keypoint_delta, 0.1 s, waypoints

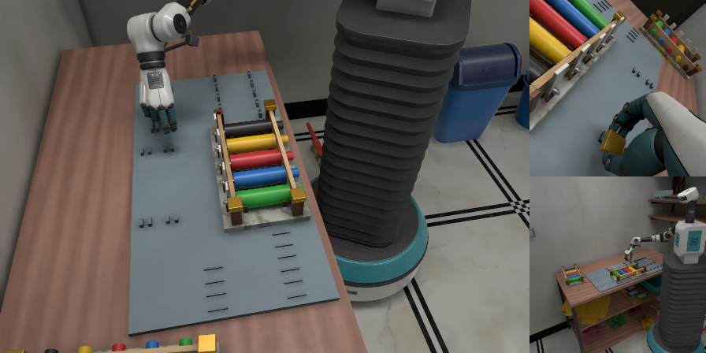R -245 721 857, -2 100 2, 22 3 -98, 24, tips 15 27 124, 23 66 125, 7 65 125, -10 42 57, -21 41 52. Base. Camera 1621, -1 73 68, 100 1 0

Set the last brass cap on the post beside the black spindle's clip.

R509494483508500488492499515t502524492i498488496m499487495r500500500l500500500 B500501500
